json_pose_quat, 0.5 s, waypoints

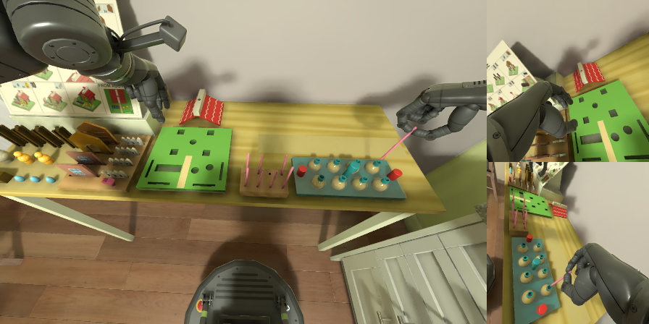R 445 -354 956, -3 16 -99, 67 74 10, 0, tips 17 37 106, 19 53 108, 6 44 67, -10 42 60, -22 40 54. L 479 195 983, 0 0 -100, -98 -21 0, 32, tips 15 -23 124, 24 -70 125, 7 -70 125, -10 -40 66, -21 -39 59. Base. Camera 164 1 1238, 57 2 -82, 2 -100 -1
{"right": {"position": [0.445, -0.354, 0.956], "rotation": [0.040, -0.356, -0.931, -0.069], "gripper": 0.000, "thumb": [0.017, 0.037, 0.106], "index": [0.019, 0.053, 0.108], "middle": [0.006, 0.044, 0.067], "ring": [-0.010, 0.042, 0.060], "little": [-0.022, 0.040, 0.054]}, "left": {"position": [0.479, 0.195, 0.983], "rotation": [0.001, 0.778, -0.628, 0.000], "gripper": 0.032, "thumb": [0.015, -0.023, 0.124], "index": [0.024, -0.070, 0.125], "middle": [0.007, -0.070, 0.125], "ring": [-0.010, -0.040, 0.066], "little": [-0.021, -0.039, 0.059]}, "base": [0.000, 0.000, 0.000]}

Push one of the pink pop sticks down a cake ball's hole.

{"right": {"position": [0.444, -0.353, 0.924], "rotation": [0.034, -0.356, -0.931, -0.067], "thumb": [0.019, 0.039, 0.106], "index": [0.020, 0.050, 0.106], "middle": [0.006, 0.044, 0.068], "little": [-0.021, 0.040, 0.054]}, "left": {"thumb": [0.015, -0.024, 0.124], "index": [0.024, -0.071, 0.125], "ring": [-0.010, -0.041, 0.065]}}
